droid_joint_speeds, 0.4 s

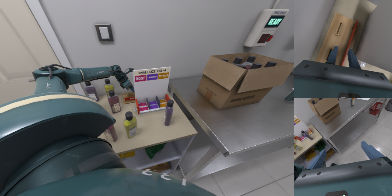R joints 97 132 -53 115 -45 83 -26, 225 -468 410, 74 34 -59, 40 -92 -3, 110. L joints 65 85 -79 78 -68 51 -41, 481 543 84, 47 -22 -85, -41 -91 1, 32. Torso joints 373. Base. Head 42 39. Camera 92 58 512, 57 52 -63, 67 -74 0

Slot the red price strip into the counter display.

[0.00, 0.00, 0.00, 0.00, 0.00, 0.00, 0.00, 0.00, 0.03, -0.29, 0.04, -0.29, 0.02, 0.22, -0.33, 0.71, 0.000, 0.000, 0.000, 0.000, 0.00, 0.00]
